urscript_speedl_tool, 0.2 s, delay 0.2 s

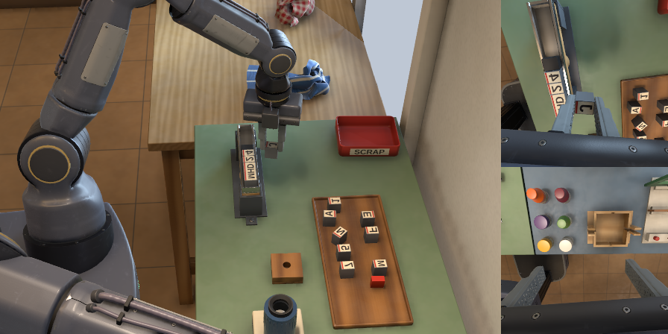R 34 785 297, 0 100 0, 14 0 -99, 110. L 43 982 1089, 0 100 -1, 99 0 -16, 25. Base. Camera 1912, 0 69 72, 100 0 0

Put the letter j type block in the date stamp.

speedl(in_tool([0.000, -0.002, -0.001, 0.00, 0.00, 0.00]), a=5) # right
rq_move(0) # right
speedl(in_tool([0.114, -0.076, 0.030, 0.01, -0.01, -0.31]), a=5) # left
rq_move(208) # left
set_base([0.000, 0.000, 0.00])
